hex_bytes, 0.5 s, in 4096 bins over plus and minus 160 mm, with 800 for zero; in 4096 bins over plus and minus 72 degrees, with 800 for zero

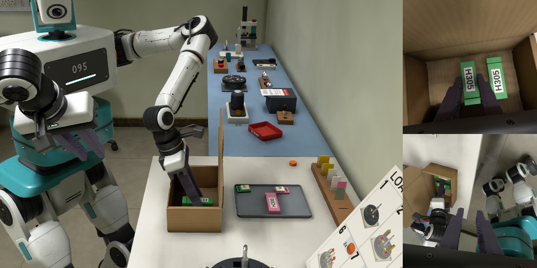R -219 391 715, 18 80 57, -98 21 1, 26. L -9 652 924, 37 93 -1, -1 0 -100, 30. Base. Camera 680, 0 44 90, 100 0 0

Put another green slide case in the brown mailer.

800800800800800800CCE7E77FE846804802801A6E800800800
